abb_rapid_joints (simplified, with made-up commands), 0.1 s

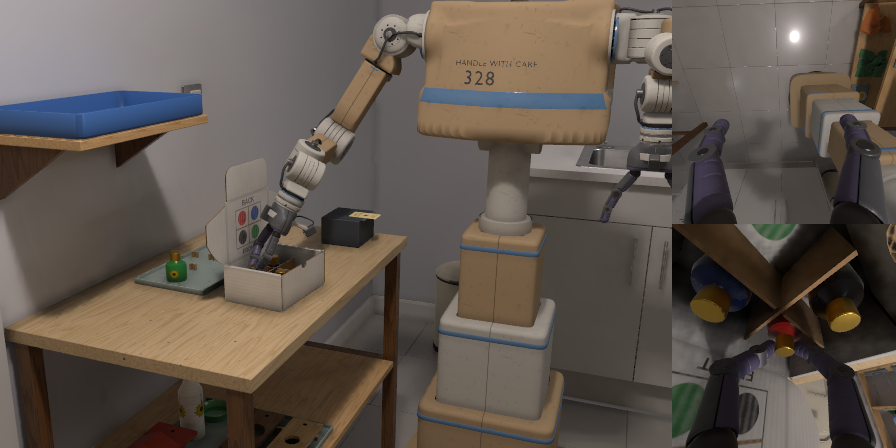R joints 7 30 -9 91 -21 -78 -7, 416 -468 67, 31 -39 -87, 78 62 0, 16, tips 0 -16 145, 0 17 146. L joints 93 52 -100 133 -83 -4 -99, 279 300 217, 0 0 -100, 0 -100 0, 126, tips 0 75 146, 0 -74 147. Torso joints 650. Base. Camera 1704 235 574, -89 -36 -27, -37 93 0
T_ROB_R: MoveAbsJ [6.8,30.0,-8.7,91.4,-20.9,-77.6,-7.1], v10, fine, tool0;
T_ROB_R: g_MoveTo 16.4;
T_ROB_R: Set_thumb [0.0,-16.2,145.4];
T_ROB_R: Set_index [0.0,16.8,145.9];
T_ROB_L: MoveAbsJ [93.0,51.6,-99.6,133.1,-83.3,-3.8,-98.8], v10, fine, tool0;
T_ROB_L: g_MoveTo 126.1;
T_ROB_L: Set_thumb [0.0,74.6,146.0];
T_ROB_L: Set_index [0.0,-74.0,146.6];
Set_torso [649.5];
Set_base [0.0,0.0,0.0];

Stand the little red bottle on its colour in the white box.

T_ROB_R: MoveAbsJ [6.6,29.9,-8.6,91.5,-21.0,-77.5,-7.2], v10, fine, tool0;
T_ROB_R: g_MoveTo 3.7;
T_ROB_R: Set_thumb [0.0,-17.2,145.4];
T_ROB_R: Set_index [0.0,17.8,145.9];
Set_base [-0.2,-0.1,0.0];
